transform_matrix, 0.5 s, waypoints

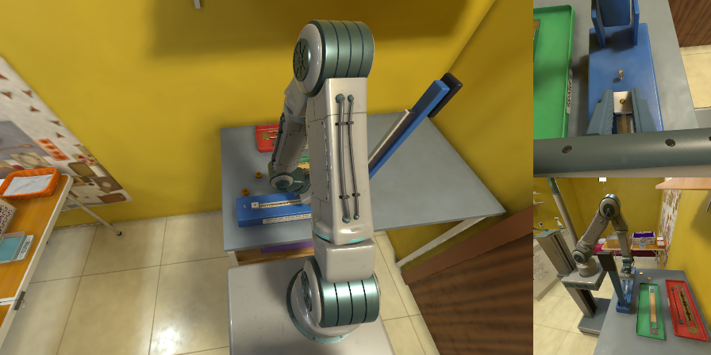R 379 -113 82, -1 -71 -71, -100 1 0, 19. Base. Head -8 54. Camera -4 140 760, 58 -8 -81, -14 -99 0
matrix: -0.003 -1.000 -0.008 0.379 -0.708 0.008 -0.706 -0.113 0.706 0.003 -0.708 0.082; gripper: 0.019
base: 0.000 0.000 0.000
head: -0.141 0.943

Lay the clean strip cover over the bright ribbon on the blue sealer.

matrix: -0.009 -1.000 -0.015 0.379 -0.707 0.017 -0.707 -0.113 0.707 0.004 -0.707 0.086; gripper: 0.033
